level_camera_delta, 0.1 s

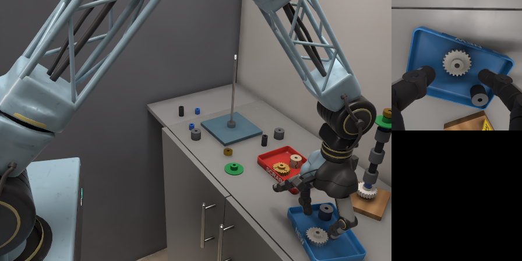R 284 643 663, 1 100 1, -45 0 89, 59, tips 0 -42 176, 30 122 159, 0 40 179, -30 125 157. Camera 1514, 0 53 85, 100 -1 0

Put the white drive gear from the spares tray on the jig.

R501511501500500500501t500500500i500504496m500500500r500500500
